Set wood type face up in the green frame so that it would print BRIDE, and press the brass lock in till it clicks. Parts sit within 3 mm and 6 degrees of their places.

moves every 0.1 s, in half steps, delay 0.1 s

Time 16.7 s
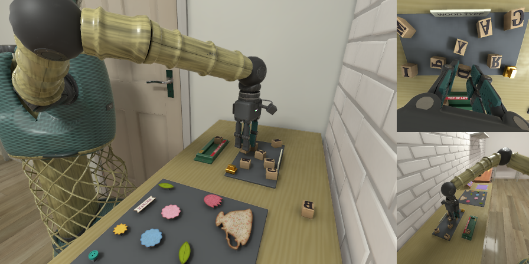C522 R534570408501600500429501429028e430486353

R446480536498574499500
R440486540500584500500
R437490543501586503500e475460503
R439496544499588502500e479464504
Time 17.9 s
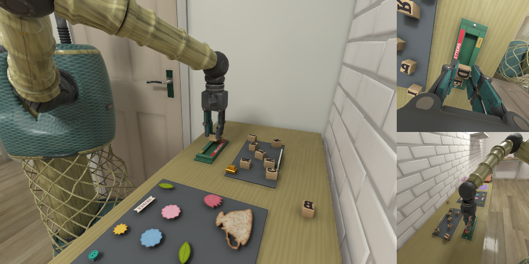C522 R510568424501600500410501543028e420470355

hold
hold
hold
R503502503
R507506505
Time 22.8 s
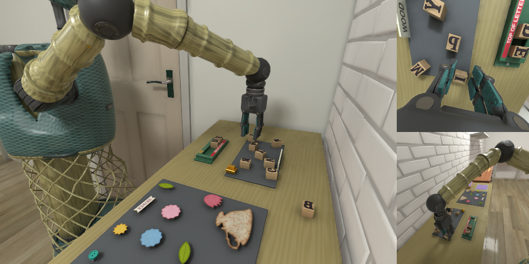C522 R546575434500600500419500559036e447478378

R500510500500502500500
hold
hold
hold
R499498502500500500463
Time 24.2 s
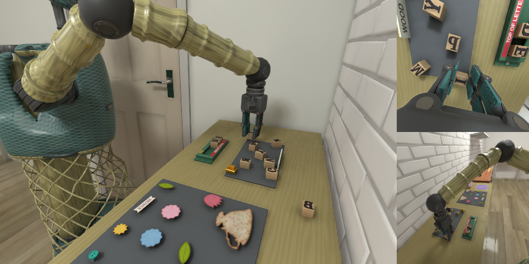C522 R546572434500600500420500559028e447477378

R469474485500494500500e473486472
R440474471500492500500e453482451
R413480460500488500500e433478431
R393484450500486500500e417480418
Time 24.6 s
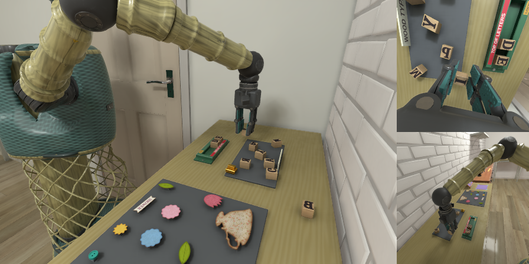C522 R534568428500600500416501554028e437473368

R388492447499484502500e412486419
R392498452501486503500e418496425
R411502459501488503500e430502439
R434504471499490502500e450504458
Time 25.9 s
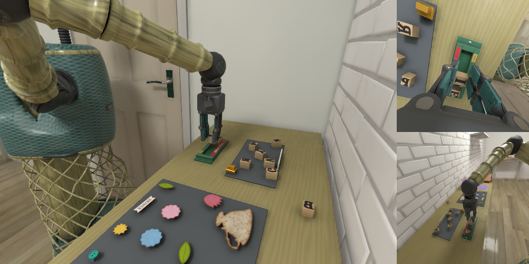C522 R506568415500600500410500543028e414472348

R501506503
R501512503
R502518501
R502520501
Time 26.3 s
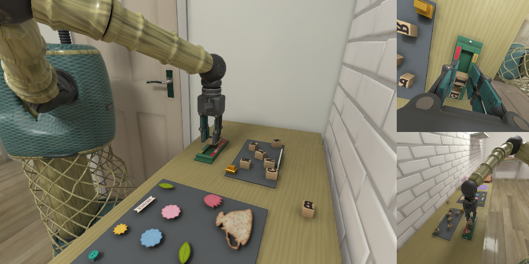C522 R506571415500600500410500543028e415473348

R499518502
R499516502
R499516502
R501512503
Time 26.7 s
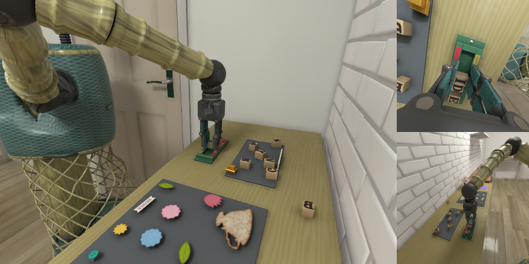C522 R506575416500600500410500543028e416474349

R502508505
R504502510
R507500514
R507498516e512502507
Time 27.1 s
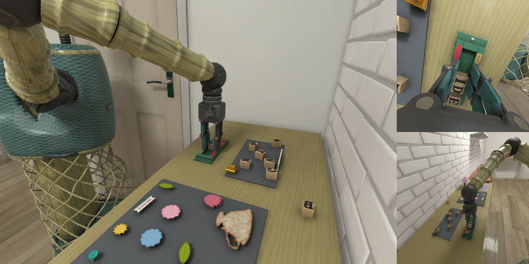C522 R507576417500600500410500543028e418474350

R507498516e512502507
R506500511e510500508
R503504508e507502505
hold
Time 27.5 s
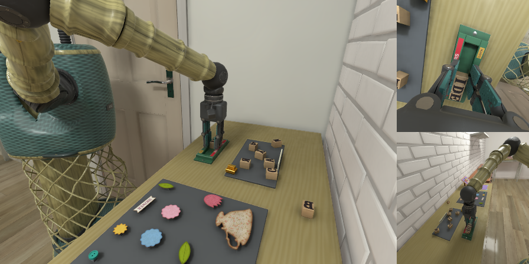C522 R508576420500600500410500543028e420474351

hold
hold
R499502502500500500510
R499502502500500500508
hold
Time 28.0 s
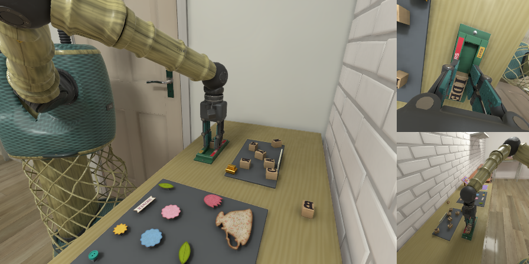C522 R508576420500600500410500543035e420474352

hold
R500496500
R500490500
R499482502
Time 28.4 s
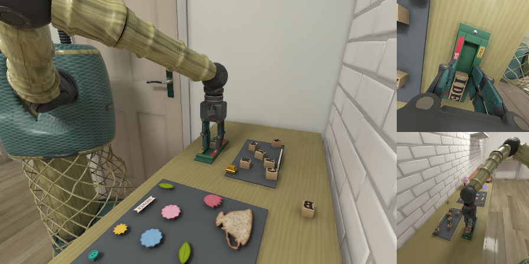C522 R508576420500600500410500543036e420474351

R499478502
R503474499
R507474494
R517478481
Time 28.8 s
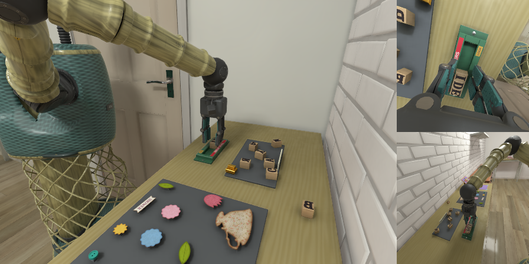C522 R509571420500600500410500543036e419472352

R536484461e500510494
R554490442e507520492
R566498430e515524495
R569500427e518524499
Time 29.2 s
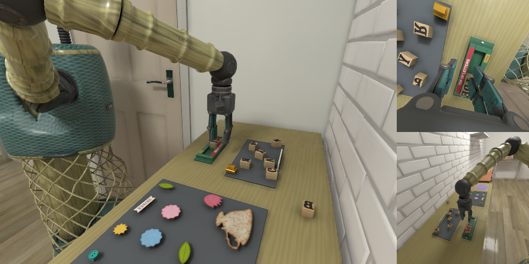C522 R515568412500600500410500543036e419474351

R565502431
R553502444
R538504459499498497500
R525504476
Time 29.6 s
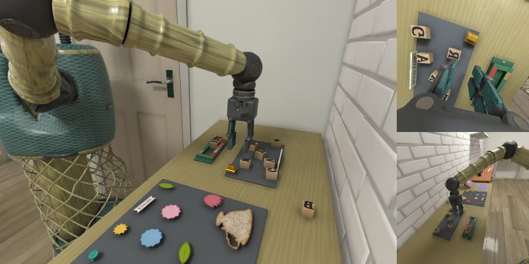C522 R530569396499600500410499543036e424479351

R513506488
R506506496
R500504500
R499502502
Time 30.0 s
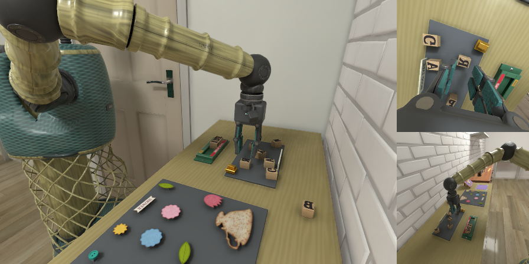C522 R533570393500600500409500542036e425480351

hold
hold
R501502503
R501506503
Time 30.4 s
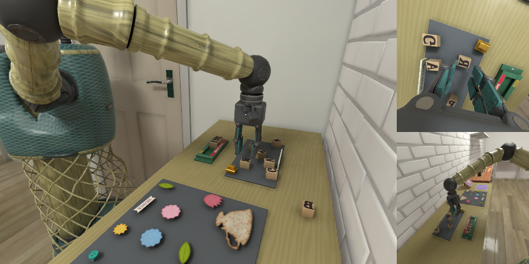C522 R533571393500600500409500542036e425480352

R502510501500498500500
R502514501
R499516502
R499516502
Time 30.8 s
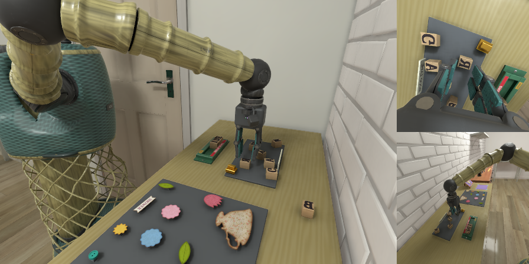C522 R533573393500600500409500541036e426481352

R499514502e503512497
R500510500
hold
hold
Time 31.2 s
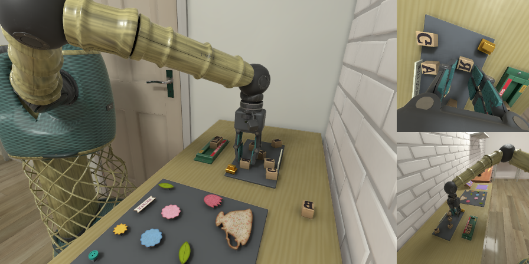C522 R533576393500600500409500541036e426483351

hold
R499500502500500500464
R499500502
hold
hold
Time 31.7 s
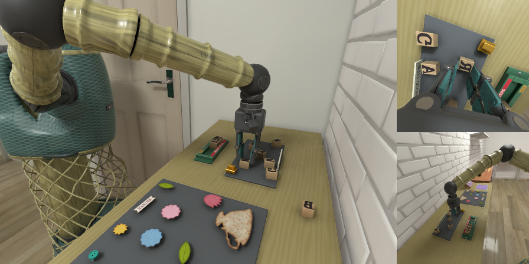C522 R533576393500600500409500541028e426483351

R499496502
R499492502
R499488502
R499482502
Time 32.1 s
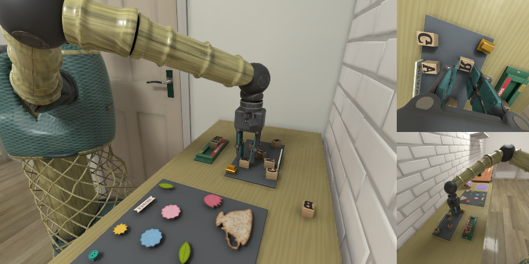C522 R533575393500600500409500541028e426482351

R499476502500504500500
R497474503500508500500
R493474506499524502500
R487474512499550502500e491476505
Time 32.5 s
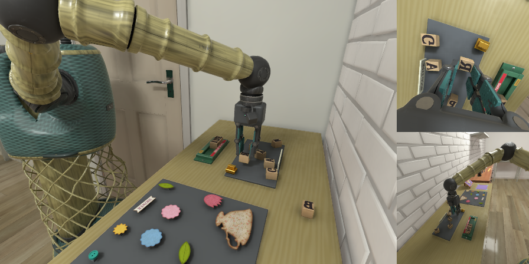C522 R533570394500600500413500550028e425479352

R477480519499572502500e487472505
R471484523498588499500e483462510
R469490524498596499500e484456517
R469494524499598502500e485456520
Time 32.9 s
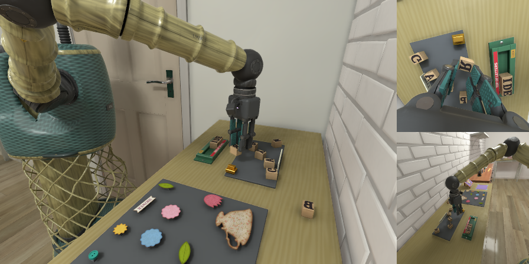C522 R527566398500600500459501591028e421471354

R469498524499600502500e488458523
R470498525499600502500e489456526
R469498522499600502500e488452530
R469498524500602500500e488448534
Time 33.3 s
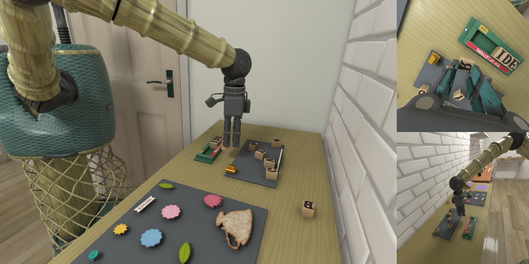C522 R520566403499600500532500595028e419461360

R468498526500604500500e488446540
R468498526499606502500e489444547
R468498526499606502500e491442555
R468498526499604502500e490440561
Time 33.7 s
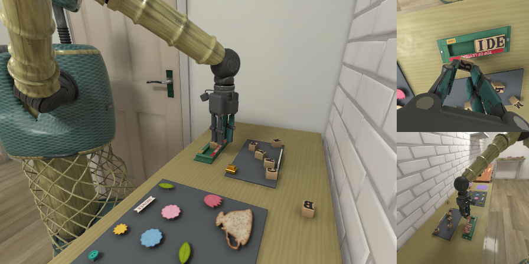C522 R514566408500600500585500553028e417452367

R469498524500600500500e491442565
R472500521498592499500e491448565
R475502518499580502500e495458560
R481504514499562502500e497470549
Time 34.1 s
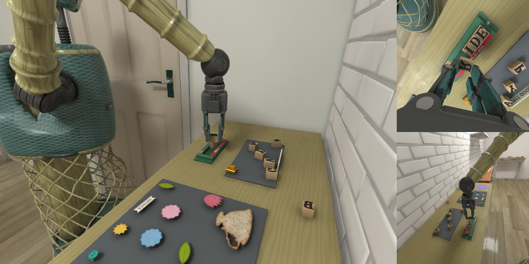C522 R507567413500600500597500477028e415438384

R487504510500542500500
R493504506500522500500
R497502503500510500500
R499504502
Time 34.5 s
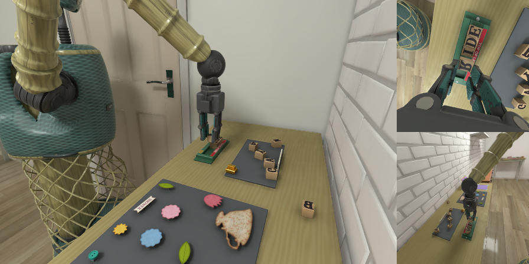C522 R505567414500600500590500457028e414435389

hold
R500502500
hold
hold
R499502497
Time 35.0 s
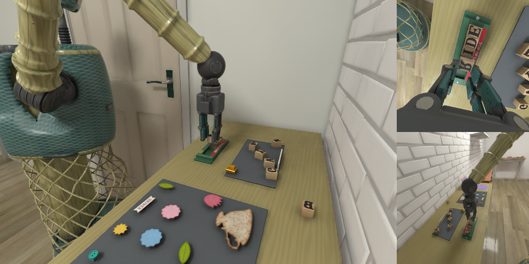C522 R505568414500600500590500457028e415435389

R497506497
R497512497
R499518497
R500522500
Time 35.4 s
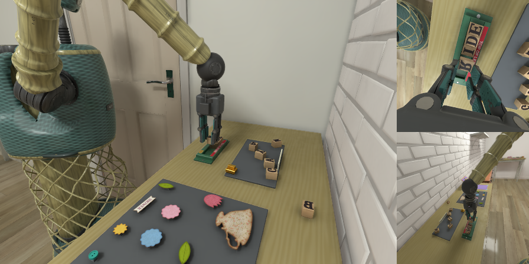C522 R505570413500600500590500457028e416436389

R499522502
R499518502e510508496
R502514501
R502510501
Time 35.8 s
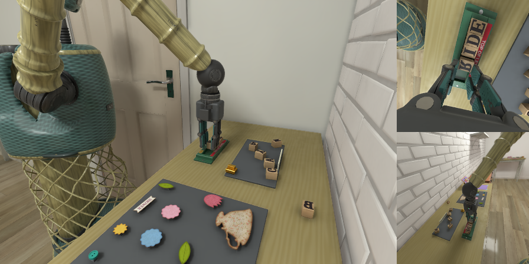C522 R505574413500600500590500457028e418437389

R500508504
R502504505
R500504504
R501502503
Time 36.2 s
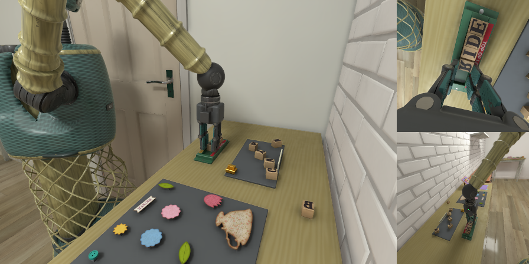C522 R505576414500600500590500457028e419438390

hold
hold
hold
R500500500500500500510
R500500500500500500508
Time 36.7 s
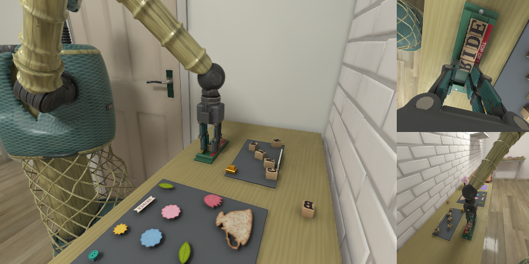C522 R505576414500600500590500457028e420438390

hold
hold
R499496502
R499492502
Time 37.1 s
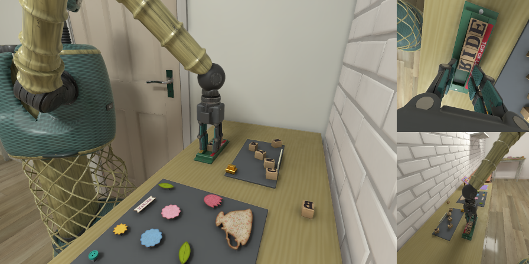C522 R505576414500600500590500457036e419438390

R499486502
R500478500
R502474496500498500500
R505474493500494500500
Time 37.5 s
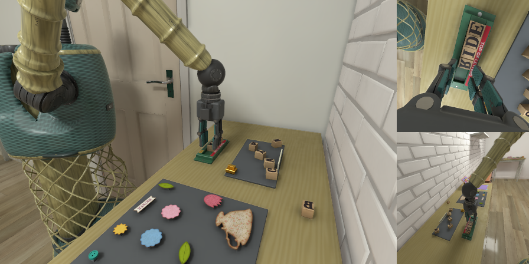C522 R505572414500600500590500457036e417436390

R515478478500484500500e491512470
R532484455500472500500e497528449
R548492431500460500500e507546436
R560498417500448500500
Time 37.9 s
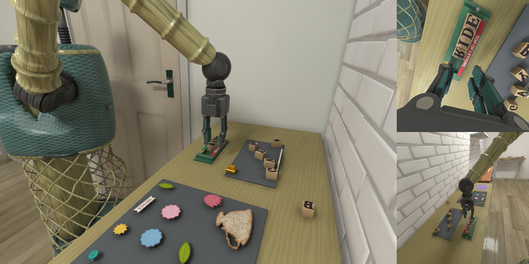C522 R512568405500600500597500476036e417442380

R566500408500442500500
R568500407500442500500
R567500404501442498500e520570441
R568500407501440498500e522572446
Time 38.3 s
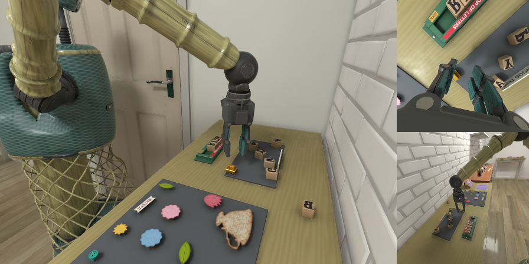C522 R526568384499600501598501520036e421456366

R567500404499440497500e526570459
R568500407499440497500e531568472
R568500409499440497500e536568480
R568500409499440497500e541568489
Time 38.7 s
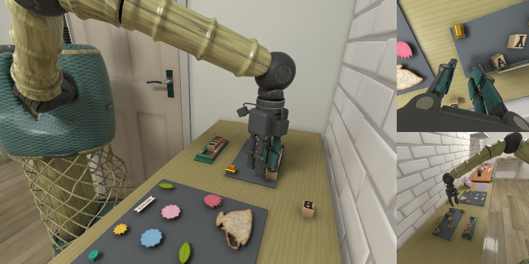C522 R541568363499600501579500561036e428472359

R564502412499444497500e543566496
R560502421499450497500e543564505
R549502438499458497500
R537504457499468497500
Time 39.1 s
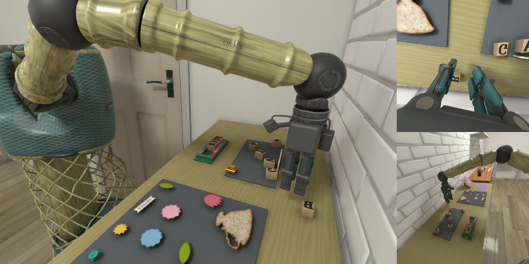C522 R553569345499600501552500586036e437486359

R524504473499480497500
R513504488498490499500
R505502498498496499500
R501502503
